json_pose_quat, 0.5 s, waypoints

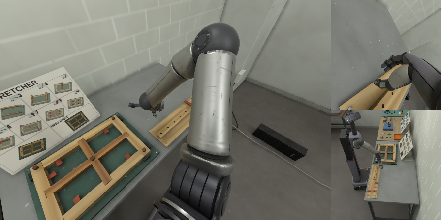R 380 -416 67, 0 1 -100, 24 -97 -1, 31, tips 13 18 105, 20 61 105, 6 61 105, -9 33 55. Base. Head -56 48. Camera 93 -69 588, 37 -55 -74, -83 -56 0
{"arm": {"position": [0.380, -0.416, 0.067], "rotation": [0.005, -0.993, -0.120, -0.002], "gripper": 0.031, "thumb": [0.013, 0.018, 0.105], "index": [0.020, 0.061, 0.105], "middle": [0.006, 0.061, 0.105], "ring": [-0.009, 0.033, 0.055]}, "base": [0.000, 0.000, 0.000], "head": [-0.981, 0.839]}

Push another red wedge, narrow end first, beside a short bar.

{"arm": {"position": [0.284, -0.622, 0.060], "rotation": [0.001, -0.994, 0.105, -0.001], "ring": [-0.009, 0.034, 0.055]}}
